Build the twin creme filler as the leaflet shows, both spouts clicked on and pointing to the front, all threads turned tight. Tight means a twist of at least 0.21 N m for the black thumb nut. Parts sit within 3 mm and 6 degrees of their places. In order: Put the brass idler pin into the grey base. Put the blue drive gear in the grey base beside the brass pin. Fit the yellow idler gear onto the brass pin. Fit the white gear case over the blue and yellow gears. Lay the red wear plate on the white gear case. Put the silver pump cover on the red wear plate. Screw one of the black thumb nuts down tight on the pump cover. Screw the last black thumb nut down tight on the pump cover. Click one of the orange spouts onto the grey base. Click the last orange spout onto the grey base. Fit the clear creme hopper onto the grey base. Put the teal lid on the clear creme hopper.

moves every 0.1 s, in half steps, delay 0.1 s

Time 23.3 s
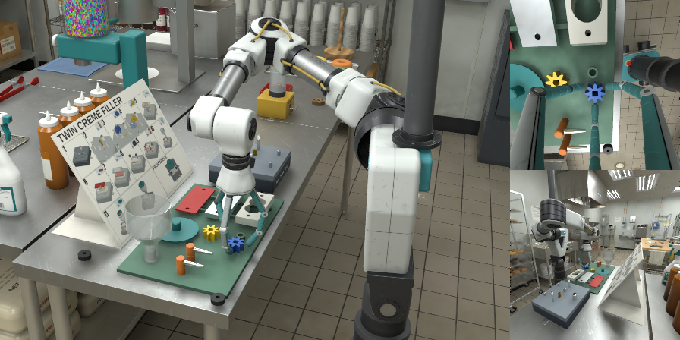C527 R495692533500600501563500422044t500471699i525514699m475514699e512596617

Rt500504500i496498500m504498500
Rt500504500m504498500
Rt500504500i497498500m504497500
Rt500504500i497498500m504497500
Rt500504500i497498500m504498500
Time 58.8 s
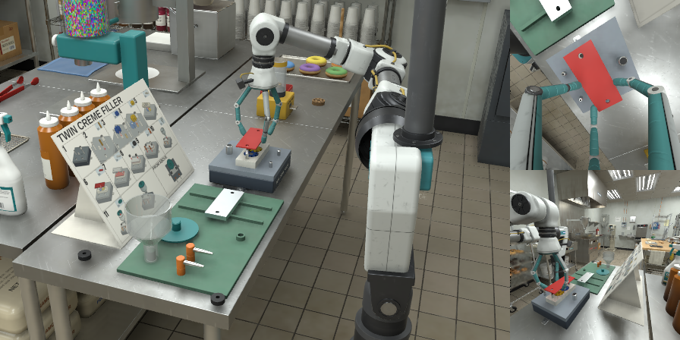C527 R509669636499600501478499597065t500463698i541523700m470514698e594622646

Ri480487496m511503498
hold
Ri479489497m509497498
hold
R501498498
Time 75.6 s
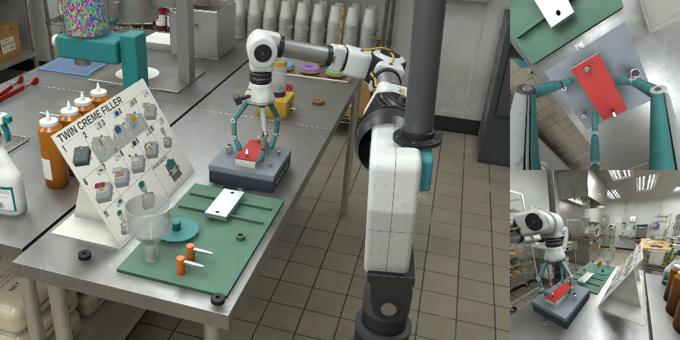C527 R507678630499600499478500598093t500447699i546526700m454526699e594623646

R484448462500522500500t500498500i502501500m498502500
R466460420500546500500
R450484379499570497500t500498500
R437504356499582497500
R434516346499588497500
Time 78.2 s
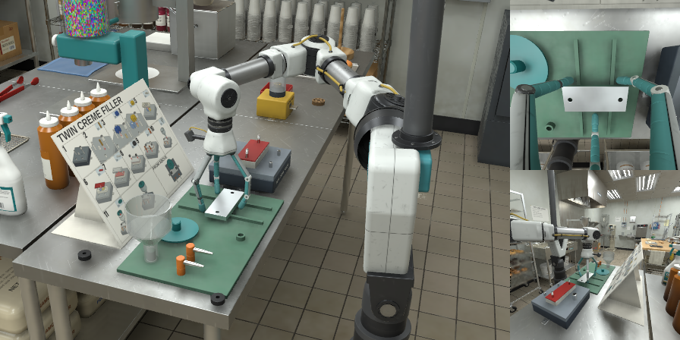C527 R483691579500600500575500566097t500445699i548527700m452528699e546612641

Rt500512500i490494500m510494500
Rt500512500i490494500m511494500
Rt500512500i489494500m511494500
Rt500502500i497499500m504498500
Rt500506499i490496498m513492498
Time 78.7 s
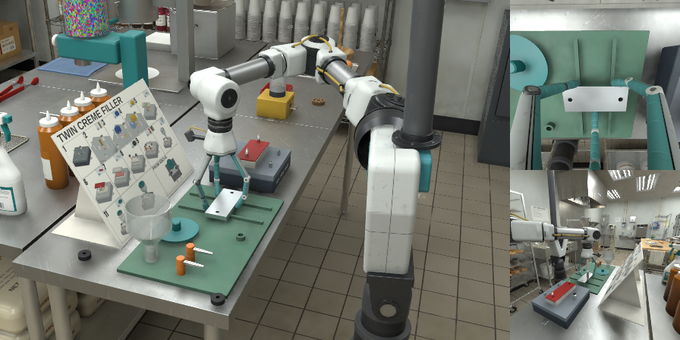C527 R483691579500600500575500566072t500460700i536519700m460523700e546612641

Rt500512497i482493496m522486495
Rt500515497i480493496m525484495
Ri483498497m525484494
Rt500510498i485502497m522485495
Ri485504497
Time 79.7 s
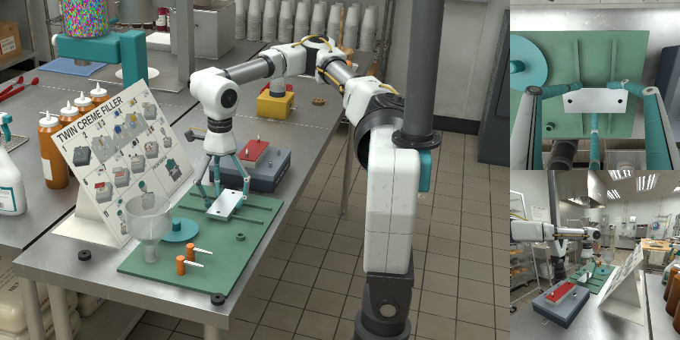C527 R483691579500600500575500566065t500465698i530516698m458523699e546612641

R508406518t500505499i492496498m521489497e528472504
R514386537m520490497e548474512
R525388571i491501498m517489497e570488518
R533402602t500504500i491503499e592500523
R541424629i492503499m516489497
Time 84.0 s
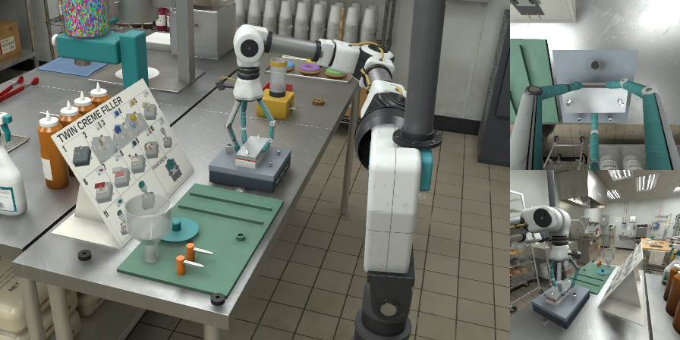C527 R500676633501600499574500567066t500464698i530514699m457524700e586620647

Rt500498500i502502500m499501500
Rt500497500i502502500m499501500
Rt500492500i506504500m496503500
Rt500484501i514510501m492506500
Rt500487501m494504500
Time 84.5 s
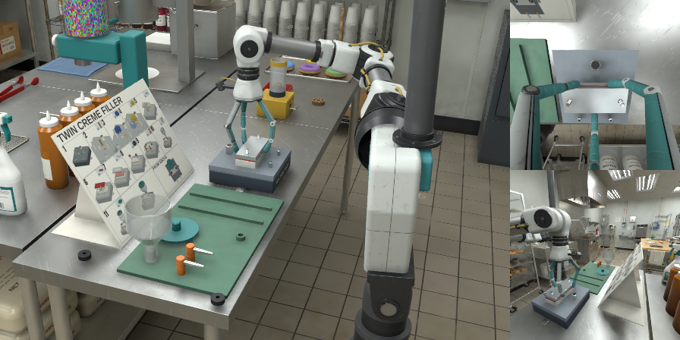C527 R500677633501600499574499567084t500453698i538519699m452527700e586620647

Rt500494501i508507501m498502500
Ri502503500m502499500
Rm503498500
Rm504498500
Rm504498500
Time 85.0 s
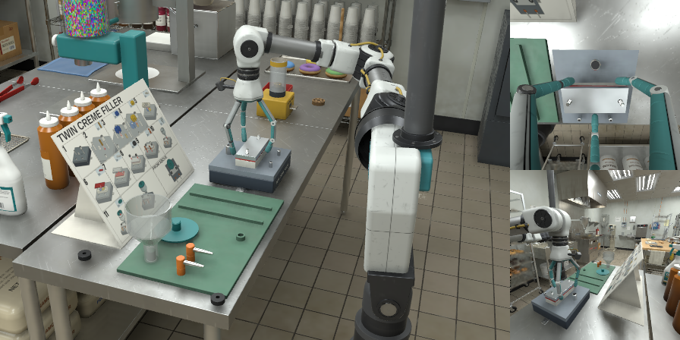C527 R500677633501600499574499567094t500447699i546526700m452528700e586620647

hold
hold
hold
R498468495t500499500m499500500
R492442485t500503500i498499500m502499500
R468432451500496500500t500509500i493496500m507496500
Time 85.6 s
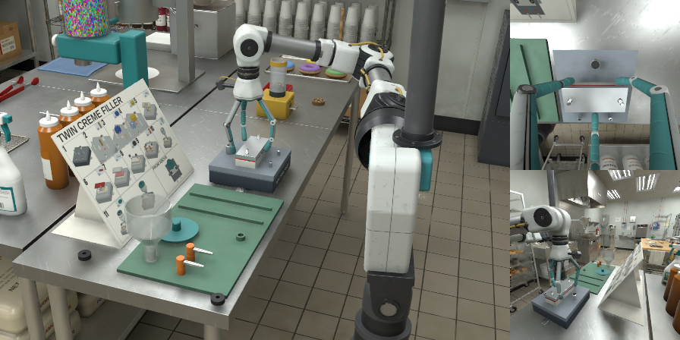C527 R500673632501600499574500567092t500447699i545526700m454526700e584619647

R441442411500492500500t500512500i490494500m510494500e418458496
R418458378501488498500t500512500i490494500m510494500e390448493
R406468360500488500500t500512500i490494500m510494500e374444484
R404476354500486500500t500512500i489494500m511494500e368444474
R402478353499488502500t500501500i499499500m502499500e366452466
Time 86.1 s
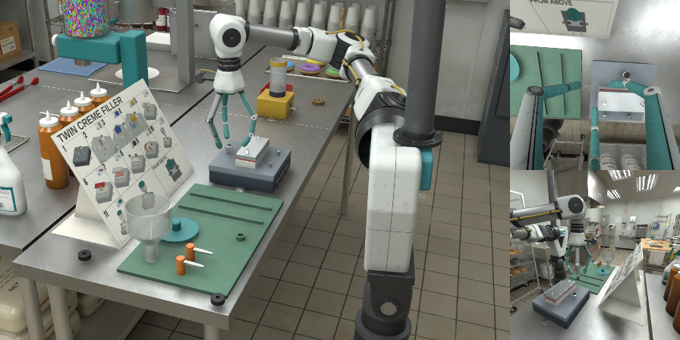C527 R484665610502600500569499572055t500468699i530517700m470517700e562609645

R402480353499488502500t500505499i493496498m507496498e365456456
R402478353499488502500t500503500i498499500m503499500e362456443
R402480353499486502500i496498500m504498500
R401480355499486502500t500501500
R401480355499486502500t500506498i492495498m508495498
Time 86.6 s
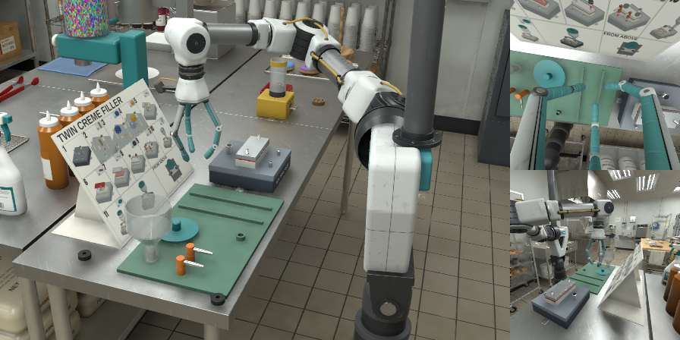C527 R463661581502600500562499578044t500472699i525514699m475515699e533599633

R402480353499488502500t500501500i499499500m501499500
R402480353499488502500t500504500i495497499m505497499
R402480353501488503500t500497501i503502501m497502501e389478385
R402480353501486503500e395482375
R403478352501486503500i503502501e404482366
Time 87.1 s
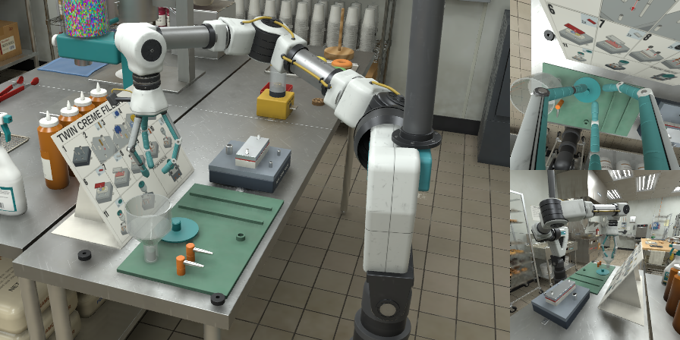C527 R442657552502600500555499584040t500473699i523513699m478513699e507594610

R406476351499488502500
R411480354499488502500
R419502369499490502500
R429532393501488503500
R436574438501484503500
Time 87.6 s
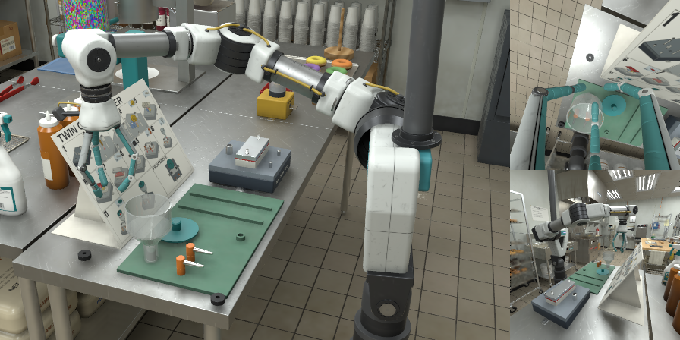C527 R423656524502600500548499588042t500472699i524514699m477514699e490594581

R439606478500480504500
R442626507498476504500
R447630519498478504500
R460614515501482503500
R476588510
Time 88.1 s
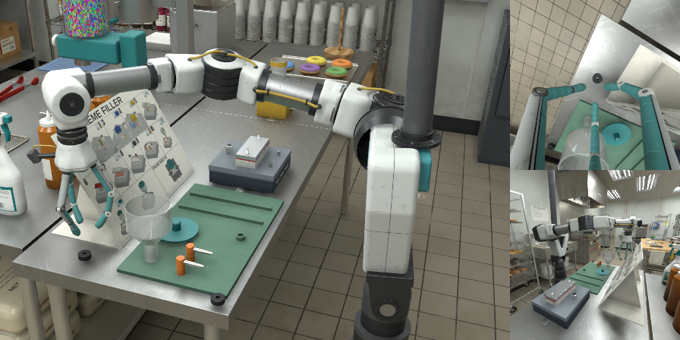C527 R411680524501600500534500594042t500472699i524514699m477514699e485608574

R490554501501494503500
R498528499
R501512498
R503504499500500500500
hold
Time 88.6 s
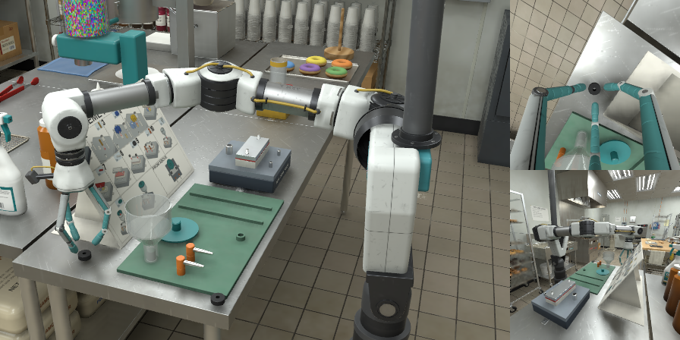C527 R410688524500600500532500595042t500472699i524514699m477514699e485612573

hold
hold
R502514496
R502530496
R502540496
R502538496
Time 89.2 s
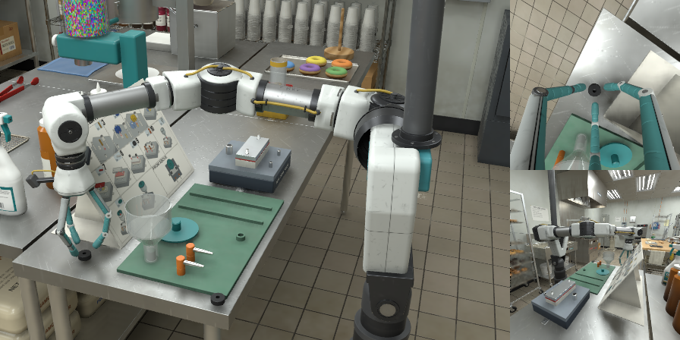C527 R410691524500600500532500595042t500472699i524514699m477514699e484614573

R504526497
hold
hold
Rt500502500i498499500m502499500
Rt500504500i496498500m504498500
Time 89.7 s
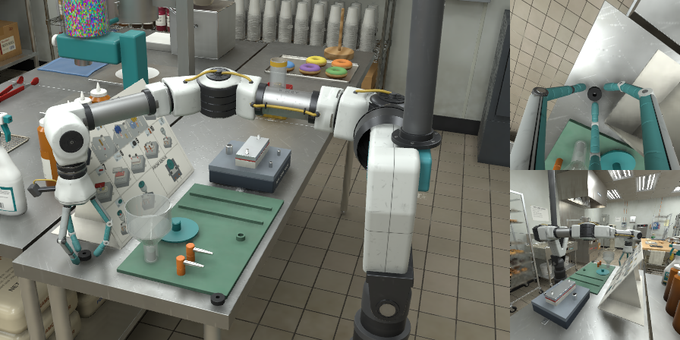C527 R410695524500600500532500595041t500473699i523513699m477514699e484615573

Ri496498500m504498500
Rt500504500i496498500m504498500
Rt500504500i496498500m504498500
Rt500504500i496498500m504497500
Rt500504500i496498500m504497500
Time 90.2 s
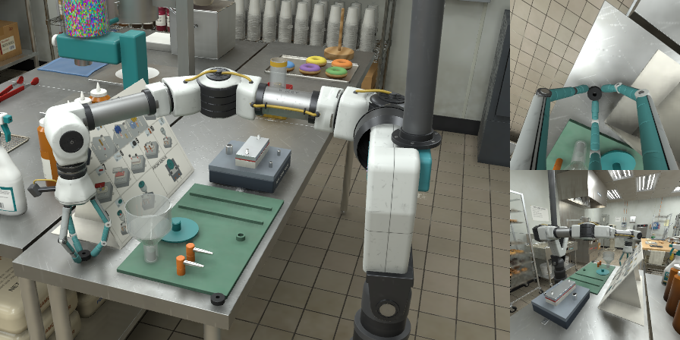C527 R410695524500600500532500595028t500479699i517510699m483510699e484615573

Rt500499500i500499500m500499500
Rt500504499i495497498m505497498
Rt500508497i489494496m511494496
Rt500512496i486493495m514492495
Rt500510497
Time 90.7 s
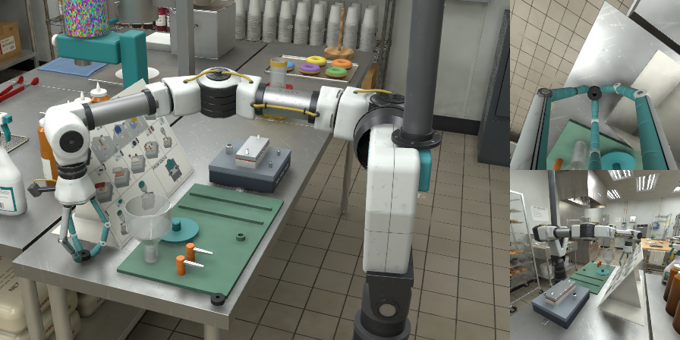C527 R410695524500600500532500595024t500481698i516510699m484510699e484615573

Ri487492495
hold
Rm514492495
Rt500507498i490493497m512494496
Rt500505499i492494498m510495497
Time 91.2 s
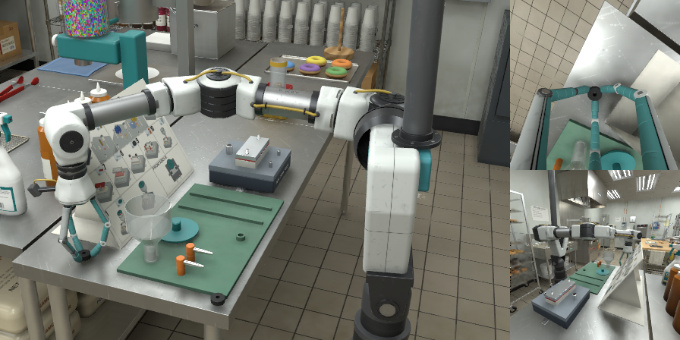C527 R410695524500600500532500595024t500481698i515510699m484510699e484615573

R504482497500498500500
R504456497500496500500i491494497m509494497
R513418498500480500500i491495497
R526384498502454501500
R545364506500430500500
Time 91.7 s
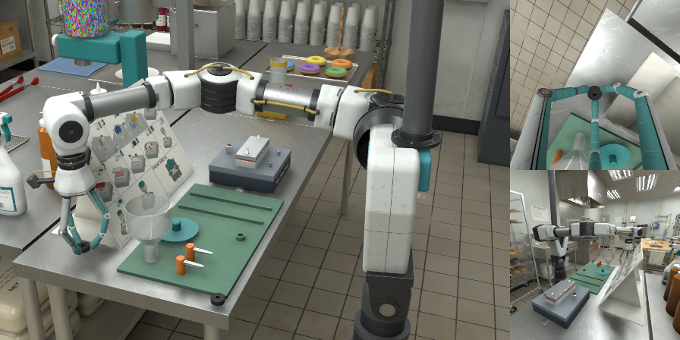C527 R411685524500600500523500597025t500480699i516509699m484509699e485610575

R561358517500414500500
R575374538501412498500e539434574
R586400563501418498500e550446596
R596434584501434498500t500508498i489494496m511494496
R599464599501448498500t500509497i487493495m512493495
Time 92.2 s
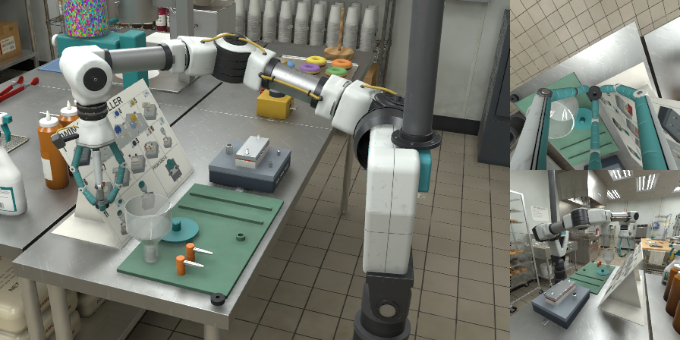C527 R426662533499600500466499594025t500480699i516509699m484509699e494597591

R598484608501460498500t500510497m513493495
R597494610499464497500
R597498610499468497500
R596500609501468498500
R596500609501468498500e596514600
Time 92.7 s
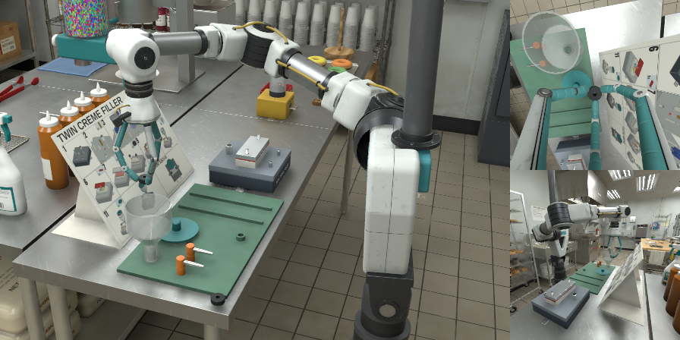C527 R445660556499600500442500582024t500481699i516509699m484510699e511598616

R596498609501468498500e605514596
R596498609501468498500t500506499i491495497m508495497
R597500610501468498500
R595500611501468498500
R595498611501468498500i492495497m509495497
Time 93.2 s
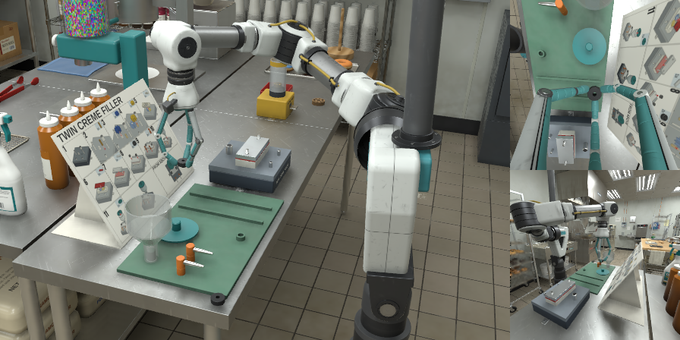C527 R465660579499600500425499566025t500480699i516509699m484509699e533602634

R596498609501468498500
R596498609501468498500e629528552
R596498609501468498500
R596498609501468498500
R596502609501468498500
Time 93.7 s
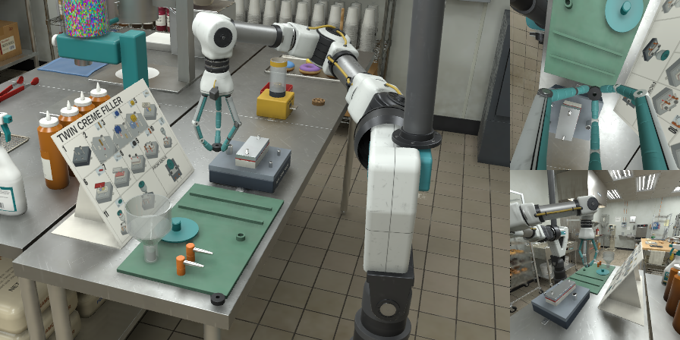C527 R484660602499600500412499548025t500480699i516509699m484509699e559609644

R594504608501470498500
R580514591501474498500
R555530562501482498500
R531536531
R512530511
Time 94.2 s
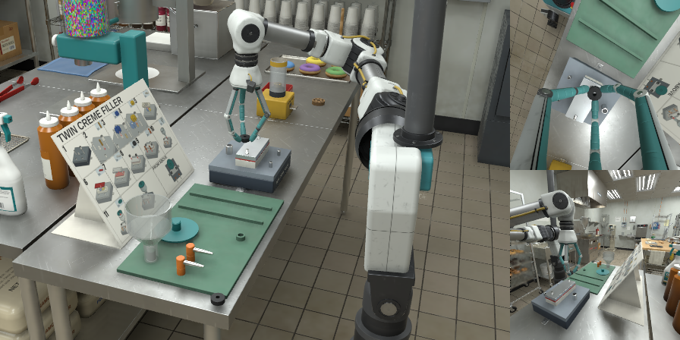C527 R499665619500600500405500533025t500480699i516509699m484509699e579616647

R504516500
hold
hold
hold
R501498498
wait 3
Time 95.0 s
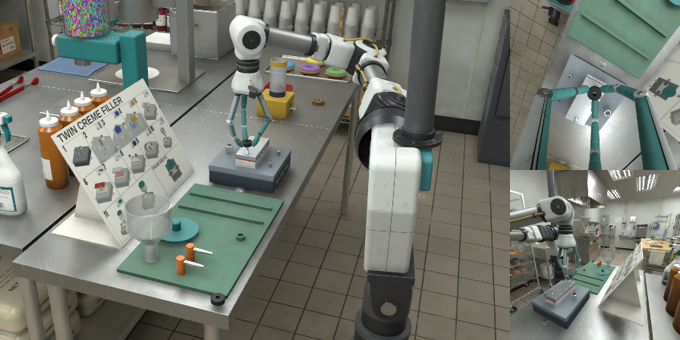C527 R499667619500600500405500532025t500480699i516509699m484509699e580617647

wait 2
R502500496
R502502496
R502504496498498499500
R502506496
R501506498
R501508498
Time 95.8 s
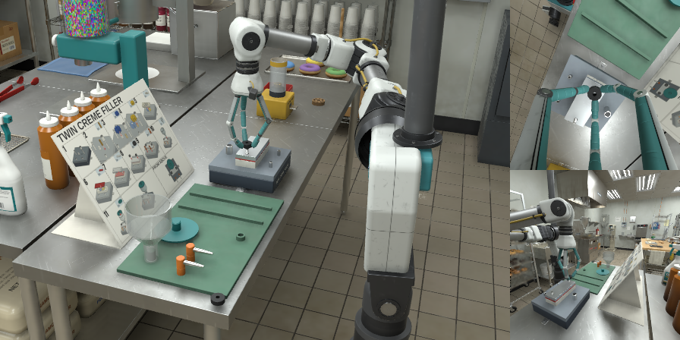C527 R499668619501600500405501532025t500480699i516509699m484509699e580617647

R501508498
R502510496
R502510496
R501512498t500507498m509496498
R501508498
